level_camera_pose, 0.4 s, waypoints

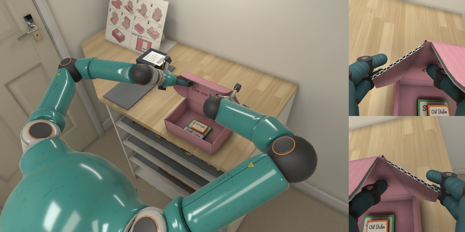R 146 745 718, 36 65 67, 78 18 -60, 53, tips 0 -35 146, 12 34 146, -12 36 147. L -36 743 860, 56 65 52, 77 -17 -61, 53, tips 0 36 145, 12 -34 147, -12 -35 147. Base. Camera 913, -7 74 67, 100 10 0
R537686429536565567578518440053t500500500i500500500m500500500 L491686465556565552577483439053t500500500i500500500m500500500 B500500500

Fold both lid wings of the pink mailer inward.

R530690430538565566530559425052m500497500 L493689459554565553580441489053i500501500m500502499
